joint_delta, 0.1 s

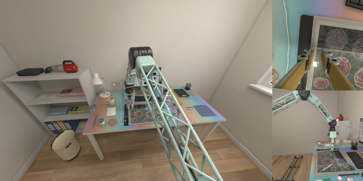R joints -12 60 82 0 41 12, 905 187 789, -4 -1 -100, -1 -100 1, 26. Torso joints 156. Base. Camera 68 201 1605, 83 -9 -55, -10 -99 0

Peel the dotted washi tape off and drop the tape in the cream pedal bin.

R500509502500485500500
